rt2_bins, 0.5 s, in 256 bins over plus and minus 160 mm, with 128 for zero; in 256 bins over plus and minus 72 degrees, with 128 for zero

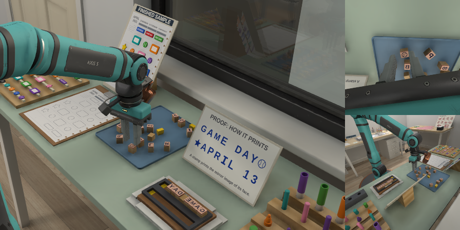R 531 5 796, 0 -1 -100, 2 100 -1, 28. Camera -314 -647 1536, 72 44 -53, 53 -85 2

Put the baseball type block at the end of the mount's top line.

0 129 129 123 129 129 127 191
